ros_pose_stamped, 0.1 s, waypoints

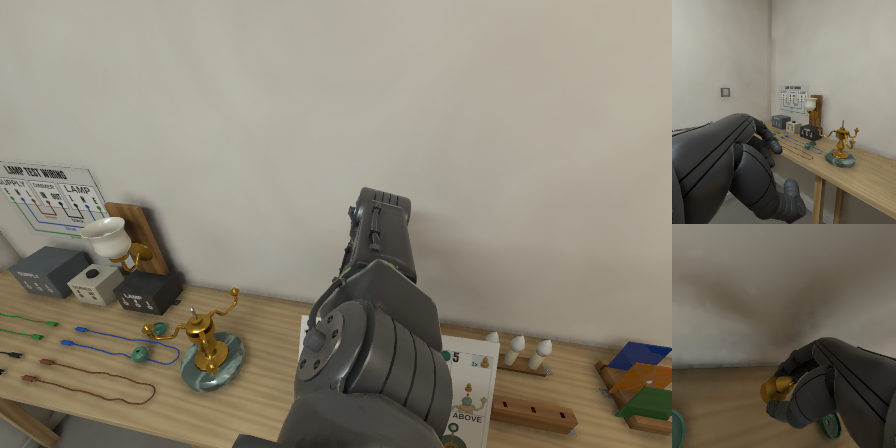R 89 -681 876, 0 1 -100, -67 -74 -1, 17, tips 12 24 104, 20 57 105, 5 52 105, -8 35 48, -18 35 43. L 283 168 1118, -2 -80 -60, -88 31 -37, 20, tips 13 -17 90, 14 -62 91, 5 -36 63, -8 -34 55, -18 -33 50. Base. Head -77 34. Camera 70 -88 1603, 18 -80 -56, -98 -22 0
right_pose: {position: {x: 0.0885, y: -0.6810, z: 0.8759}, orientation: {x: -0.934, y: 0.358, z: 0.001, w: 0.004}}
right_gripper: {position: 0.0175}
right_thumb: {thumb_x: 0.0120, thumb_y: 0.0244, thumb_z: 0.1042}
right_index: {index_x: 0.0204, index_y: 0.0566, index_z: 0.1052}
right_middle: {middle_x: 0.0053, middle_y: 0.0524, middle_z: 0.1046}
right_ring: {ring_x: -0.0084, ring_y: 0.0349, ring_z: 0.0476}
right_little: {little_x: -0.0181, little_y: 0.0348, little_z: 0.0432}
left_pose: {position: {x: 0.2829, y: 0.1683, z: 1.1185}, orientation: {x: 0.451, y: -0.774, z: 0.378, w: 0.235}}
left_gripper: {position: 0.0195}
left_thumb: {thumb_x: 0.0134, thumb_y: -0.0169, thumb_z: 0.0905}
left_index: {index_x: 0.0139, index_y: -0.0617, index_z: 0.0912}
left_middle: {middle_x: 0.0049, middle_y: -0.0363, middle_z: 0.0625}
left_ring: {ring_x: -0.0080, ring_y: -0.0336, ring_z: 0.0554}
left_little: {little_x: -0.0179, little_y: -0.0331, little_z: 0.0500}
base: {forward: 0.0000, left: 0.0000, turn_left: 0.000}
head: {pan: -1.349, tilt: 0.599}

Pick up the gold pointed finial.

right_pose: {position: {x: 0.1160, y: -0.6587, z: 0.9204}, orientation: {x: -0.963, y: 0.264, z: 0.019, w: 0.044}}
right_gripper: {position: 0.0035}
right_thumb: {thumb_x: 0.0145, thumb_y: 0.0442, thumb_z: 0.0972}
right_index: {index_x: 0.0184, index_y: 0.0449, index_z: 0.1014}
right_middle: {middle_x: 0.0048, middle_y: 0.0444, middle_z: 0.1005}
right_ring: {ring_x: -0.0087, ring_y: 0.0347, ring_z: 0.0478}
right_little: {little_x: -0.0176, little_y: 0.0340, little_z: 0.0431}
left_pose: {position: {x: 0.2837, y: 0.1688, z: 1.1182}, orientation: {x: 0.451, y: -0.774, z: 0.378, w: 0.236}}
left_gripper: {position: 0.0201}
left_thumb: {thumb_x: 0.0134, thumb_y: -0.0172, thumb_z: 0.0910}
left_index: {index_x: 0.0138, index_y: -0.0621, index_z: 0.0917}
left_middle: {middle_x: 0.0047, middle_y: -0.0370, middle_z: 0.0622}
left_little: {little_x: -0.0178, little_y: -0.0331, little_z: 0.0501}
base: {forward: 0.0007, left: 0.0002, turn_left: 0.000}
head: {pan: -1.344, tilt: 0.599}
